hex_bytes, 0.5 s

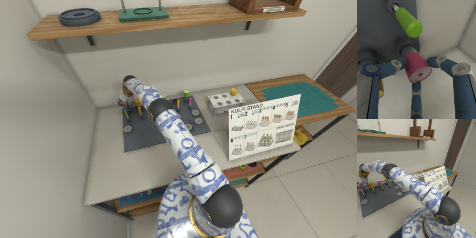R -349 664 686, -42 86 29, -80 -50 34, 41, tips 0 -27 146, 26 14 146, -25 14 146. Base. Head -14 50. Camera 763, 0 77 64, 100 0 0

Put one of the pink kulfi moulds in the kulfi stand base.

7769694E283C7A98B0D4C800800800800800800800800800800800800800800
